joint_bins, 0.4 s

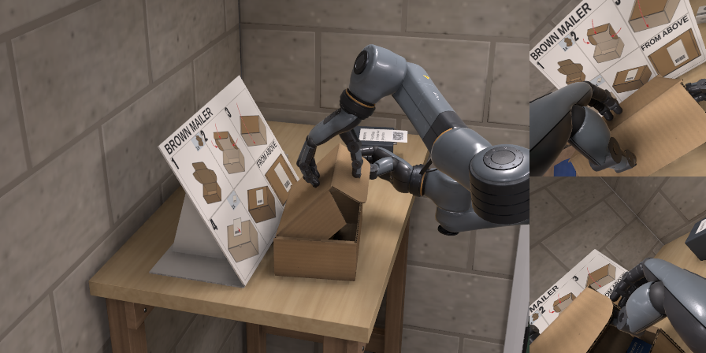R joints -8 11 -19 103 -84 -37 172, 596 -200 131, 95 31 -4, 31 -94 14, 13, tips 16 33 123, 25 63 124, 6 62 125, -14 58 121. L joints 75 22 -61 86 50 -89 69, 614 -85 171, -16 1 -99, -98 6 16, 61, tips 16 -8 124, 27 -85 125, 6 -86 125, -16 -80 121. Torso joints 668. Base. Camera 598 1235 773, 10 -90 -42, -99 -10 -2

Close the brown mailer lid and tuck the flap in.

128 128 128 128 128 128 128 88 128 126 128 128 129 128 128 130 128 127 134 128 128 128 128 128 128 128 128 158 128 128 128 128 128 128 128 128 128 128 128 128 128 128 128 128
